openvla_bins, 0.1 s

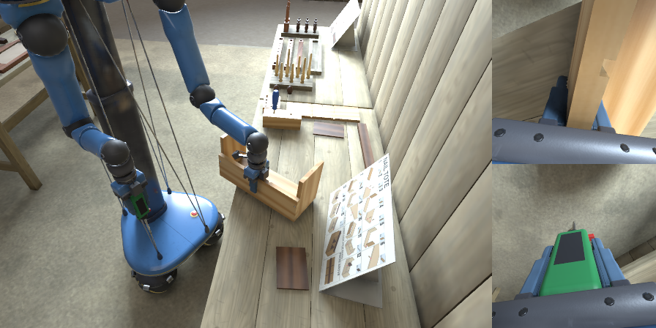R -358 139 1059, 9 77 63, 64 -53 56, 46. L 39 91 1241, 0 73 69, 64 -52 56, 20. Base. Camera 993, -1 -72 -69

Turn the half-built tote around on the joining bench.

128 128 128 128 128 128 99 133 130 125 129 111 114 0 128 128 128
